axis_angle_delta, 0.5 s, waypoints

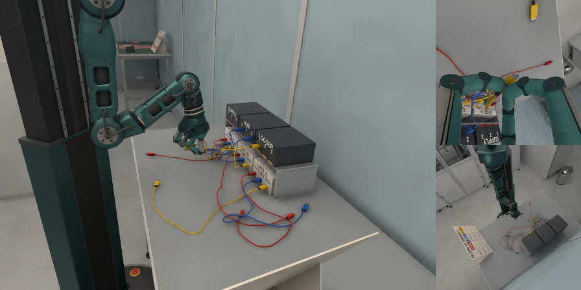R 210 200 152, -34 34 -88, -82 35 46, 2, tips 0 -14 137, 1 1 129, -12 7 138. Base. Camera 631 -626 596, -32 85 -42, 93 37 3

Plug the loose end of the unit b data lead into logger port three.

position: 0.2 3.7 1.4; rotation: 0.45 0.43 -0.78 29.0; gripper: 0.0; thumb: 0.0 0.9 -0.7; index: 0.0 0.0 0.1; middle: 1.2 -0.8 -1.0
base: 0.0 0.0 0.0
